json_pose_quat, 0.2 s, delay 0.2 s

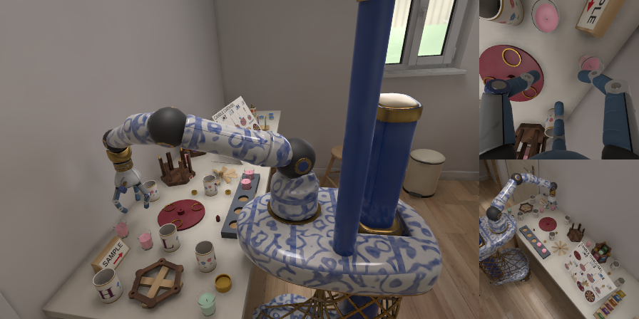R 624 -32 940, -2 2 -100, 99 -11 -2, 68, tips 0 -43 146, 36 21 146, -36 21 146. Base. Camera 61 652 1491, 20 -87 -46, -98 -19 -8
{"arm": {"position": [0.624, -0.032, 0.940], "rotation": [0.013, -0.747, -0.665, -0.001], "gripper": 0.068, "thumb": [0.000, -0.043, 0.146], "index": [0.036, 0.021, 0.146], "middle": [-0.036, 0.021, 0.146]}, "base": [0.000, 0.000, 0.000]}

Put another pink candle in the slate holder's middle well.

{"arm": {"position": [0.678, 0.005, 0.928], "rotation": [0.011, -0.752, -0.659, -0.004], "gripper": 0.069, "index": [0.037, 0.021, 0.147], "middle": [-0.037, 0.021, 0.146]}}
